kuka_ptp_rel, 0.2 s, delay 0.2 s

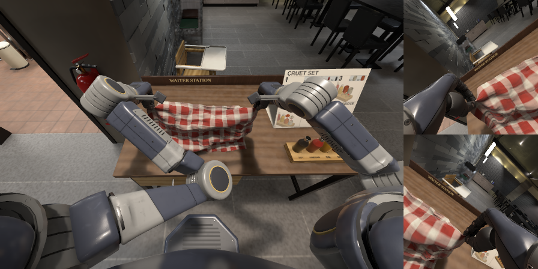R joints 58 68 -69 120 40 -84 47, 507 -211 1075, 25 1 -97, 97 1 25, 0, tips 14 39 124, 24 47 125, 6 48 124, -10 43 56, -22 42 51. L joints -54 64 66 120 -37 -88 -44, 506 185 1076, 24 0 -97, -97 -1 -24, 0, tips 11 -39 124, 18 -50 125, 5 -51 125, -10 -43 56, -22 -42 51. Torso joints 601. Base. Head 0 54. Camera 106 -2 1452, 58 0 -81, 0 -100 0

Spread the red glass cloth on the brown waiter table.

R: PTP_REL {A1 -1.17, A2 -1.19, A3 -1.20, A4 -3.28, A5 -1.86, A6 2.63, A7 -0.90}
L: PTP_REL {A1 0.90, A2 -1.09, A3 1.09, A4 -3.12, A5 1.74, A6 2.81, A7 0.86}
